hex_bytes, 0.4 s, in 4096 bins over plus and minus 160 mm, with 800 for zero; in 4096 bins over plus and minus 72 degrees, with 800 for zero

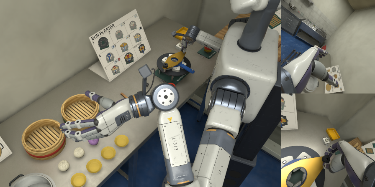R 321 1085 1378, 0 100 0, 9 0 100, 24, tips 15 25 124, 24 64 125, 6 65 125, -10 43 55, -22 42 50. L -136 553 440, -90 22 37, 37 -4 93, 96, tips 15 12 123, 21 -106 124, 4 -106 125, -13 -107 122, -28 -104 102. Base. Camera 1220, 3 74 67, 100 -4 0

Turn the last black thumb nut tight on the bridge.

80A7FF80580080433EA097FF7C980080286380080084F8018047FB8207F67F1839800800800800800800000800800800800800800800800800800800800800800800800800800
